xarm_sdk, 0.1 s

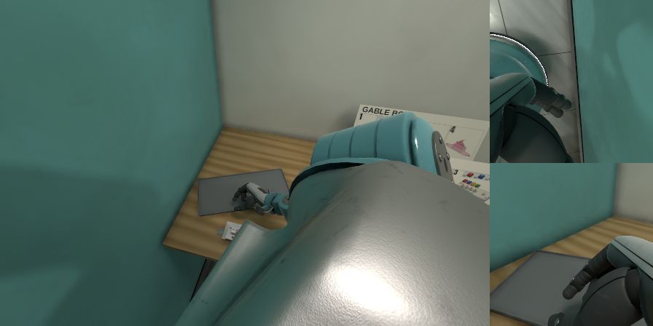R 307 -379 56, 56 41 -72, 66 -75 9, 11, tips 15 28 125, 15 65 126, 6 44 75. L 220 240 -21, 80 -56 -24, 21 -11 97, 96, tips 15 12 123, 21 -106 124, 4 -106 125. Base. Head -58 48. Camera 77 -67 695, 36 -57 -74, -85 -53 0
right.set_servo_cartesian([306.8, -379.2, 56.3, 172.9, -43.6, 46.5])
right.set_gripper_position(101)
right.move_thumb(15.1, 28.1, 124.8)
right.move_index(15.2, 65.4, 125.5)
right.move_middle(6.5, 43.6, 74.7)
left.set_servo_cartesian([220.2, 240.5, -21.3, 103.7, 1.4, 55.4])
left.set_gripper_position(850)
left.move_thumb(15.2, 11.9, 123.1)
left.move_index(21.2, -105.6, 124.3)
left.move_middle(4.1, -106.2, 125.3)
base.move(0.0, 0.0, 0.0)
head.move(-58.0, 47.9)

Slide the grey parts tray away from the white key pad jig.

right.set_servo_cartesian([311.1, -376.6, 52.2, 172.9, -43.6, 46.3])
right.set_gripper_position(98)
right.move_thumb(15.2, 28.2, 124.8)
right.move_index(15.3, 66.2, 125.9)
right.move_middle(6.4, 44.0, 74.8)
left.set_servo_cartesian([220.3, 240.5, -21.4, 103.7, 1.4, 55.4])
head.move(-57.8, 47.9)
